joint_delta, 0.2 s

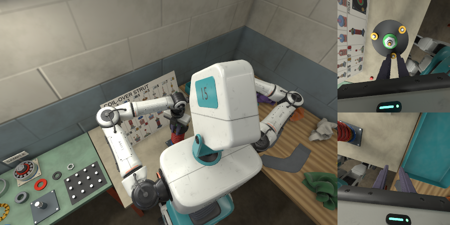R joints 104 76 -91 118 -81 100 22, 371 -349 1027, 0 0 -100, 36 -93 0, 36. L joints 105 10 -91 108 -75 88 42, 330 -21 1023, 0 1 -100, -82 -58 0, 19. Torso joints 387. Base. Camera -102 238 1856, 54 -27 -80, -42 -91 2

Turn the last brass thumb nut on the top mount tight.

L475505522496481521218491 B500500500
